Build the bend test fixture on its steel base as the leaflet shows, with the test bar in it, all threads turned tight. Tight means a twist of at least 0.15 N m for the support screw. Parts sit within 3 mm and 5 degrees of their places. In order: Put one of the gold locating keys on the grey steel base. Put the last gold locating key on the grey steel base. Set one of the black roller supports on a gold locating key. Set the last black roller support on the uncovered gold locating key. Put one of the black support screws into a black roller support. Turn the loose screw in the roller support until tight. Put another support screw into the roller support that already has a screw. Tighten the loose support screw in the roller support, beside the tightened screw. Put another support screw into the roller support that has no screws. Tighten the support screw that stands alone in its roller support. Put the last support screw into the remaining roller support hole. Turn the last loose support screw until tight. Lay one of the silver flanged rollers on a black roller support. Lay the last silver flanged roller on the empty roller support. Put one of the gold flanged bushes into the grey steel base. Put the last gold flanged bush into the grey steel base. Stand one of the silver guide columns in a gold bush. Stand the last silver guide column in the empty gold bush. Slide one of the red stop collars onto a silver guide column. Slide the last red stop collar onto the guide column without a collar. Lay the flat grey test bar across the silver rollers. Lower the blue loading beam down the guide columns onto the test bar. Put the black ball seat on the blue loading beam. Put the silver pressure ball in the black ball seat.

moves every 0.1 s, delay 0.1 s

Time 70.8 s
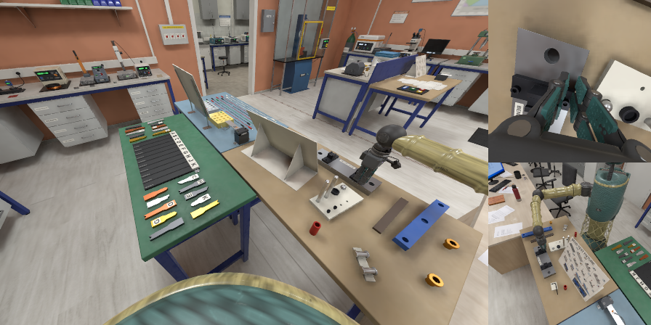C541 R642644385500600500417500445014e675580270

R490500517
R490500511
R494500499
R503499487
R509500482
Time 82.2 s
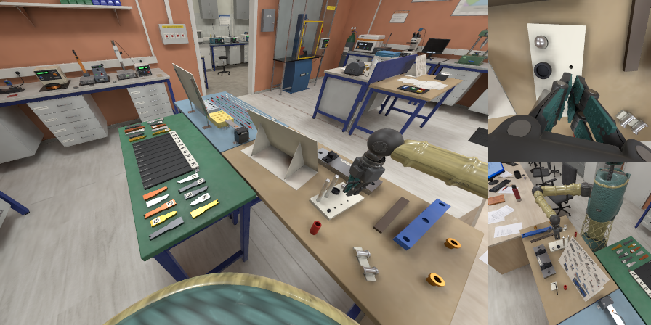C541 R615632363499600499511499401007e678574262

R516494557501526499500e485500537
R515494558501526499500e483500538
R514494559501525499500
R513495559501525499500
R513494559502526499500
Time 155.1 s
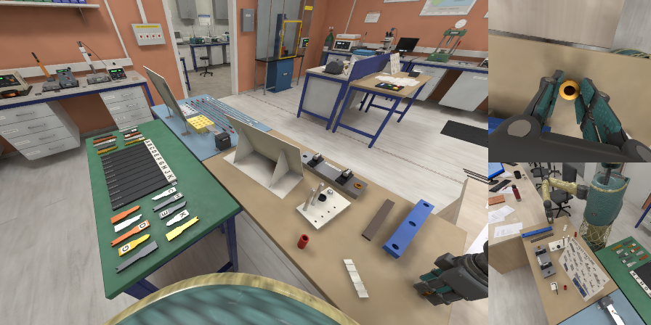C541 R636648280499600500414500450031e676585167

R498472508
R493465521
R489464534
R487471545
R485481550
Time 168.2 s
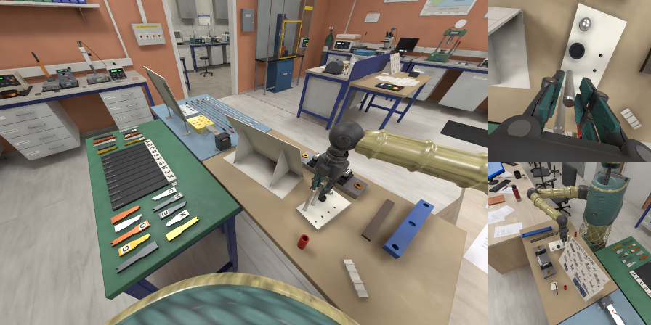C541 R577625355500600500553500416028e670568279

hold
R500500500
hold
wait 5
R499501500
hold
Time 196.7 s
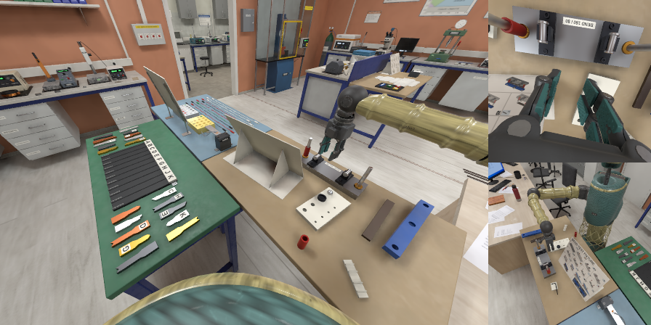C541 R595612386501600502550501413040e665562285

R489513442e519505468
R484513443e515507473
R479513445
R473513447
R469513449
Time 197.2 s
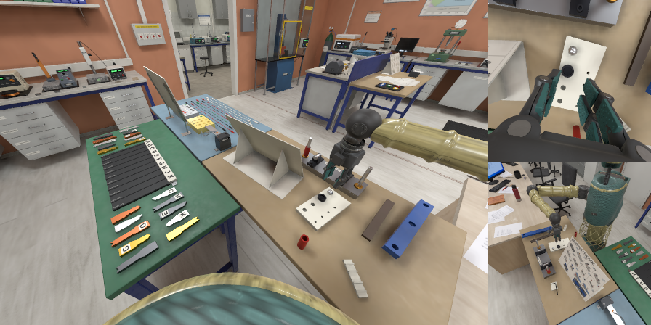C541 R588619358501600502550501413040e672564272

R467512450e503505495
R466512451
R466514451
R468515454498500501500
R474515463e497506508
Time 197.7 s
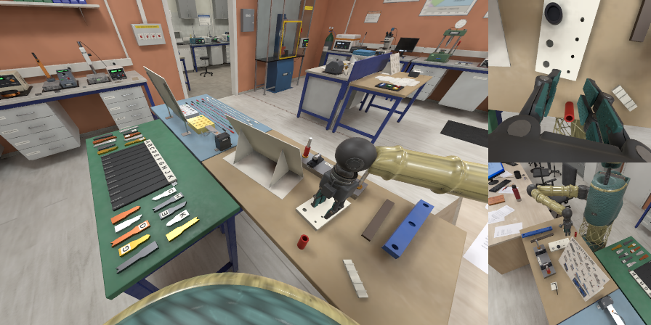C541 R571626331501600502550501413040e674565270

R482514474e498509507
R490510486
hold
hold
hold
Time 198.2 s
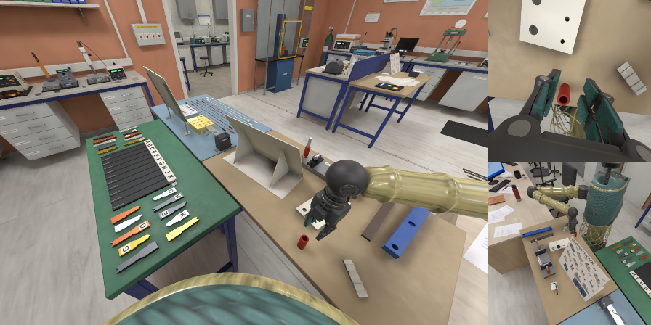C541 R562631319500600500550500413040e673567272

R489505494500499500504
R478510488
R478516488
R484521491
R492524495
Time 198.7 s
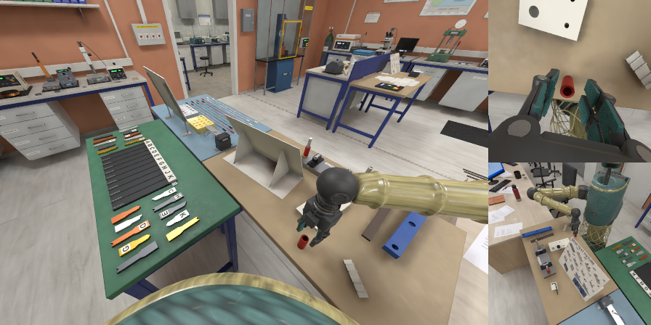C541 R555637314500600500550500414044e669569281

R498523498e499517504
R499514500
hold
hold
R500500499500500500460
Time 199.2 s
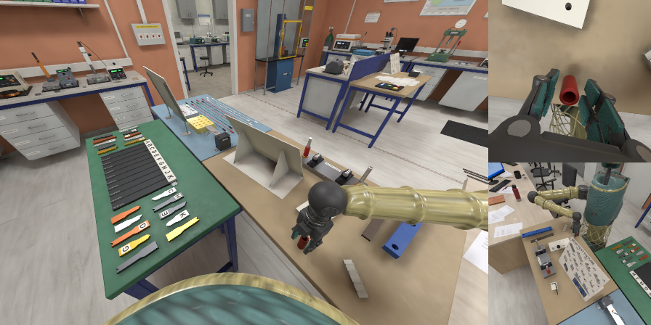C541 R554645314500600500550500414044e668574282

R500500500500500500460
R500500500500500500460
hold
hold
hold
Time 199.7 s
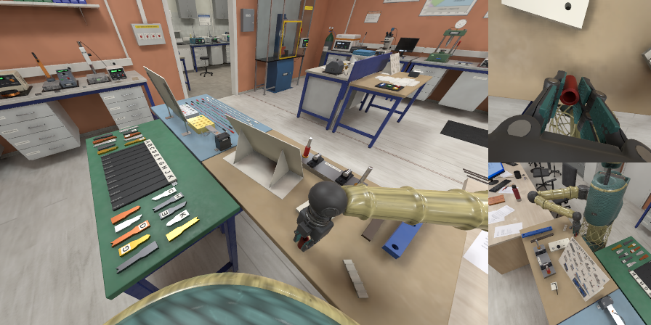C541 R554645314500600500550500414023e669574282

R504488504
R511476509
R524472518
R535474527e514492470
R542475533e515495468
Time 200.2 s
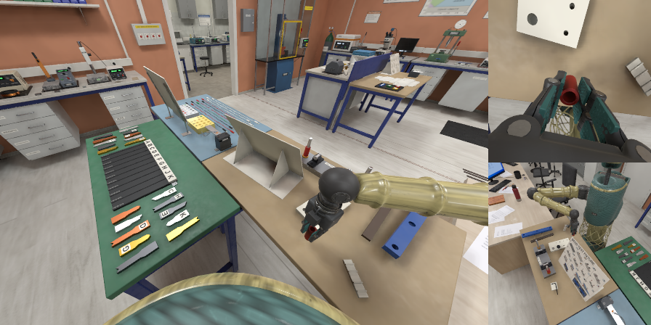C541 R564634321500600500551500414023e673568272

R544476534e511493472
R543477534e509494477
R543477534e506495482
R544478534e504494486
R545478535e503495489
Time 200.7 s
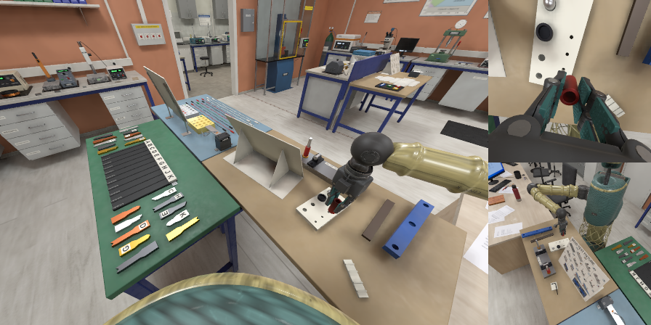C541 R588621340499600500551500414023e678565260

R544479535e502496493
R544480535e501495496
R544480535e499495501
R545480535e499496502
R545481535e497495506
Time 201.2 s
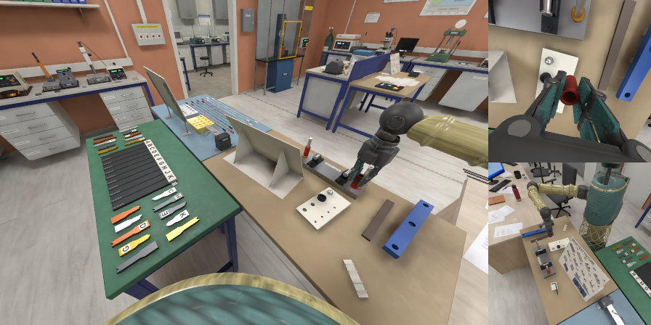C541 R611611357499600499551500414023e678564258

R544481536e496495509
R544485536
R543490535
R536497529
R526503521
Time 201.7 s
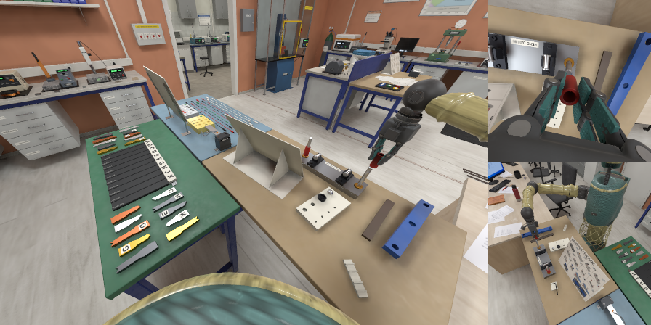C541 R637603376499600499550500414023e675561264

R513504511
hold
hold
R498499500
hold
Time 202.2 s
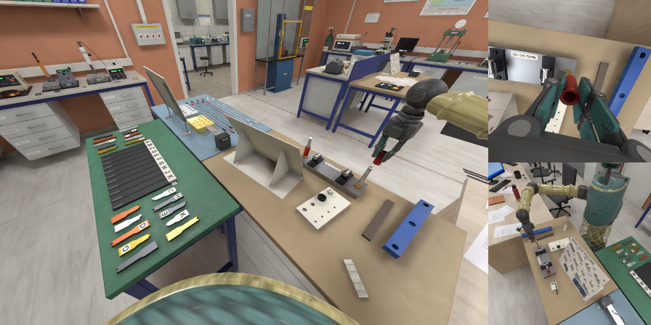C541 R641603379500600500550500414023e675561265

hold
R492500496
R485500492
R485502492
R489505495
hold
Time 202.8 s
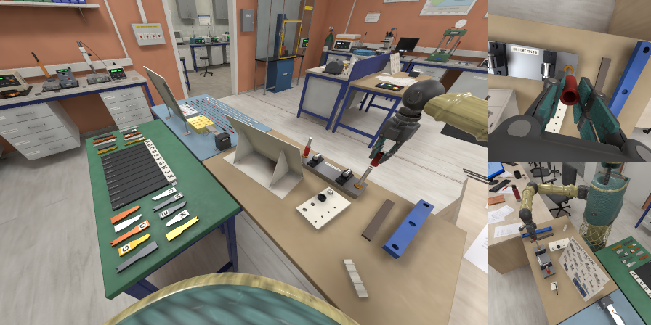C541 R636604377500600500550500414023e675561264

R498501499
hold
R499499500
hold
hold
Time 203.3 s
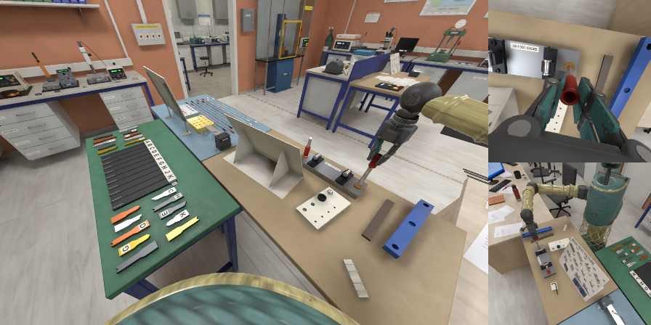C541 R635605376500600500550500414023e676561264

R500501500
R499503500
R499505500
R499505500e501506500
R500504499
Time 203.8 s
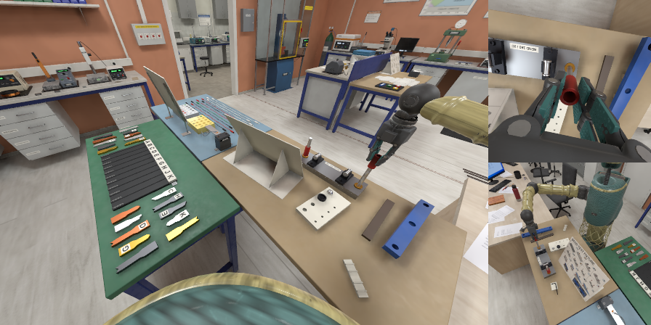C541 R635607376500600500550500414023e676562264

hold
hold
hold
hold
R499511500
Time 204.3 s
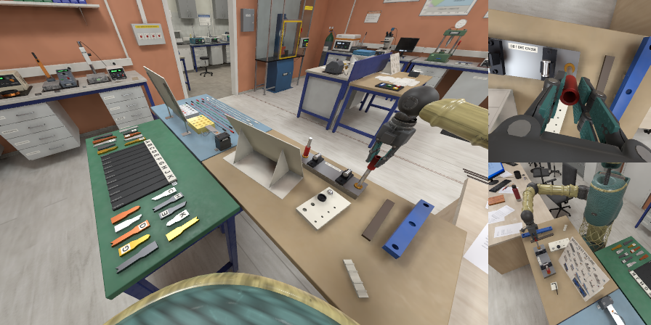C541 R635608376500600500550500414023e676563264

R499523500
R500529500
R499529500
R499530500
R499530500
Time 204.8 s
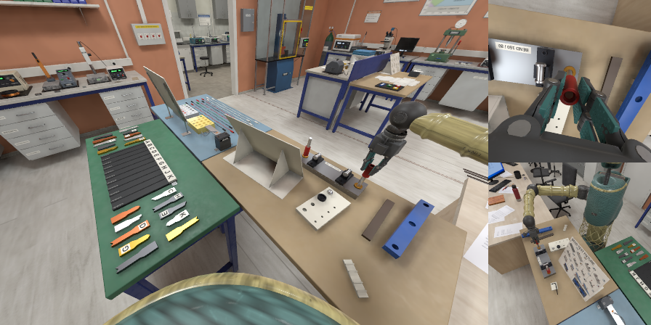C541 R635623376500600500550500414023e677568264

R499528500
R499525500e501514501
R499517500e501511500
R499510500
R499504500
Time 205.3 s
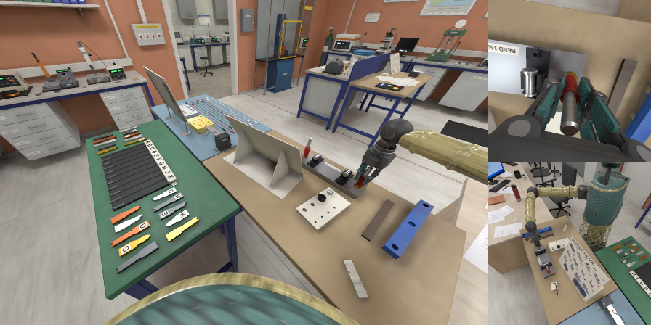C541 R635635376500600500550500414023e677573264

hold
hold
R500500500500500500517
hold
hold
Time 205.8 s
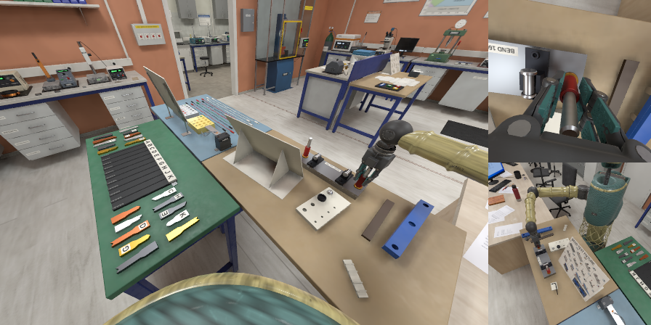C541 R635635376500600500550500414035e677573264

hold
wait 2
R499486500
R499471500
R499456500
R499450499
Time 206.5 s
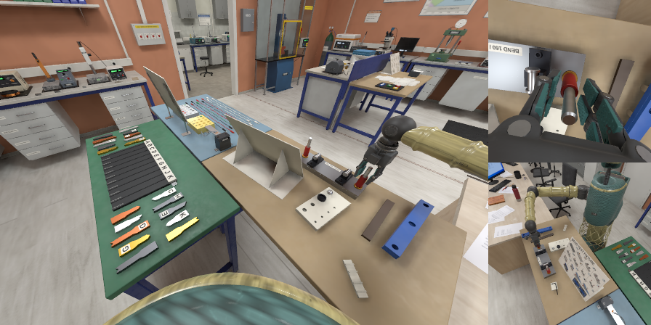C541 R635629376500600500550500414040e677571264

R499452498e498484500
R499460494e499488498
R498475482499498500500e504493486
R497490468500497500500e509500474
R496505460500497500500
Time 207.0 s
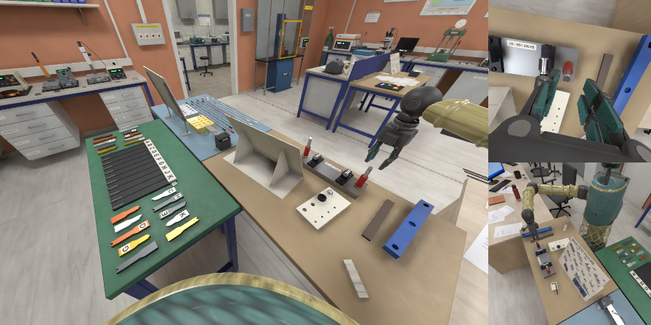C541 R635606370500600500552500415040e678563257

R496517457499496500500
R496530460499496500500
R496539463499496501500
R497543463499497501500
R497544463500497500500
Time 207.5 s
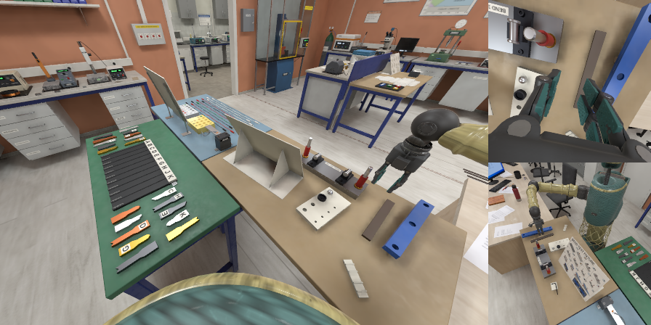C541 R633618351500600501557500418040e683568242

R496543466500497500500e505518471
R496542470499497501500e504517474
R497535478e503514480
R498525484500499500500
R498513491500499500500
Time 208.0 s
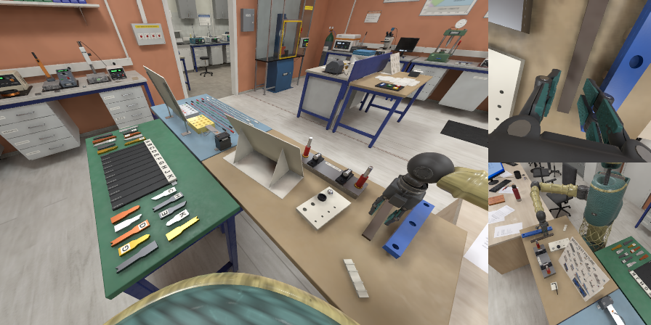C541 R631642333500600500561500421040e685578226

hold
hold
hold
R508502507500500500506
R516505514
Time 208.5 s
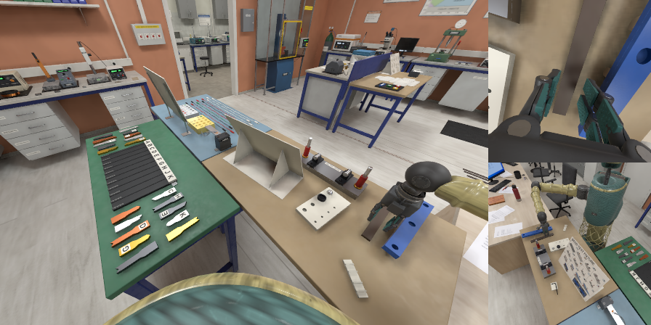C541 R631644332500600500562500422040e686578225

R520507518
R519509517
R513513511
R505516505
R501510502
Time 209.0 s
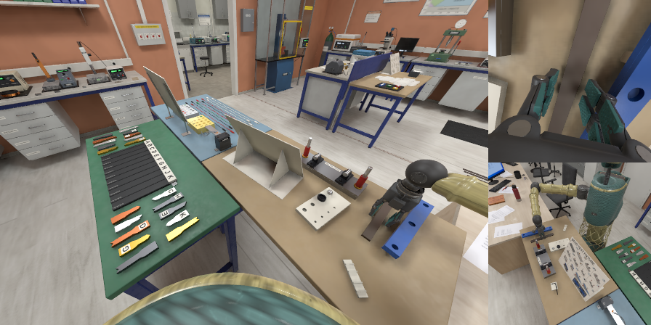C541 R641650339499600500562500421046e685579229

hold
hold
hold
R499500500500499500460
R499500500500499500460
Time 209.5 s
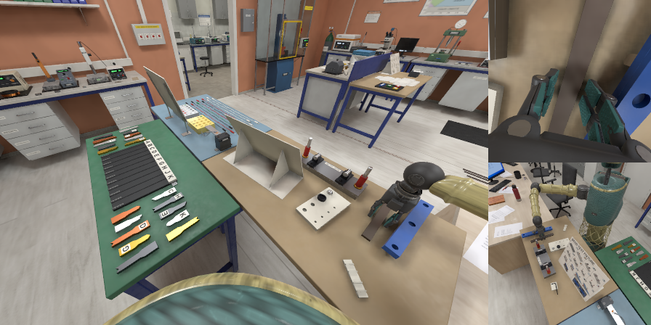C541 R641652340500600500562500422046e685580229

R500500500500500500460
R500500500500500500468
hold
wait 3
R499485500
R499470500500501500500
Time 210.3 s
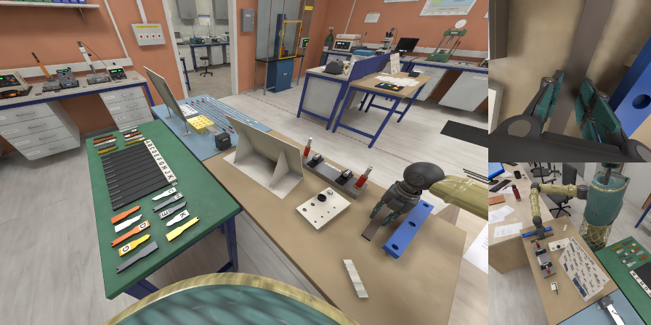C541 R641652340500600500562500422030e685580229

R498455505500503499500e500491502
R495447510500506499500
R490446519500513500500
R487449527500518500500
R486450531500520499500
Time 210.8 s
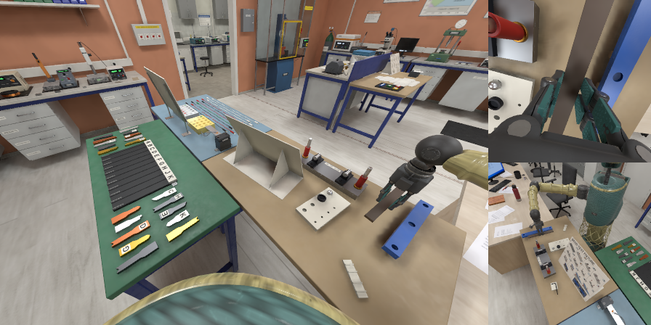C541 R638628345499600500550500413030e685574233

R486450531500521499500
R485450531500521500500e490481535
R485453532501522500500
R483465538501525499500
R479478544500530499500
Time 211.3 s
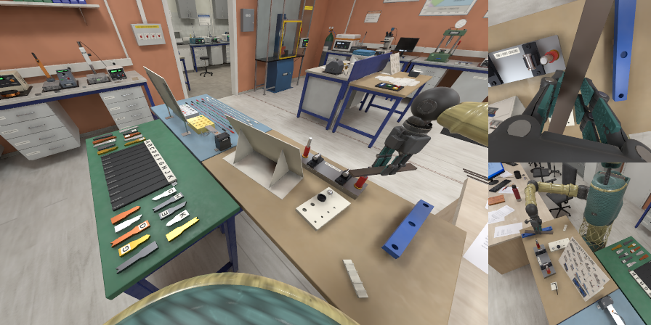C541 R630601366500600500504500400030e678560257

R477491548500533500500
R477498551501535500500
R477500551501535499500e475495548
R477503549501534499500
R479515543501529500500
